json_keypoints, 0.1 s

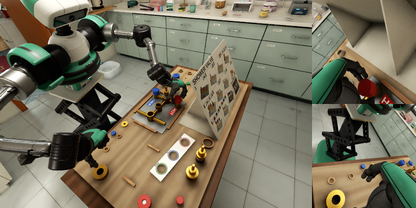R 421 -387 141, 0 -1 -100, -49 87 -1, 66, tips 15 6 124, 24 87 126, 6 87 125, -10 40 66, -22 39 59. L 604 29 75, 0 0 -100, -59 -81 0, 44, tips 15 -17 124, 23 -76 125, 6 -76 125, -10 -40 66, -21 -40 60. Base. Camera 738 -545 604, -30 66 -69, 94 34 -8
{"right": {"points": [421.1, -385.9, 261.4, 442.3, -424.4, 141.7, 400.0, -349.1, 141.2], "thumb": [15.0, 5.8, 124.2], "index": [23.6, 87.2, 125.5], "middle": [6.0, 87.3, 125.1], "ring": [-9.8, 40.2, 65.7], "little": [-21.6, 39.3, 59.2]}, "left": {"points": [604.2, 29.6, 195.1, 585.5, 3.4, 75.2, 623.3, 54.8, 75.1], "thumb": [14.8, -17.4, 124.4], "index": [23.4, -76.0, 125.0], "middle": [5.9, -76.3, 125.4], "ring": [-9.8, -40.3, 65.9], "little": [-21.5, -39.5, 59.5]}, "base": [0.0, 0.0, 0.000]}

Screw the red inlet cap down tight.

{"right": {"points": [420.9, -385.3, 262.0, 442.1, -423.9, 142.3, 399.8, -348.5, 141.7], "thumb": [15.0, 5.9, 124.2], "index": [23.6, 87.4, 125.5], "middle": [6.0, 87.5, 125.1], "ring": [-9.9, 40.2, 65.7], "little": [-21.4, 39.3, 59.3]}, "left": {"points": [604.2, 29.7, 194.5, 585.1, 3.5, 74.6, 622.2, 55.9, 74.5], "thumb": [14.9, -17.2, 124.4], "index": [23.4, -76.2, 125.0], "middle": [5.9, -76.1, 125.4], "ring": [-9.8, -40.0, 65.6], "little": [-21.3, -39.6, 59.7]}, "base": [0.1, -0.1, 0.000]}
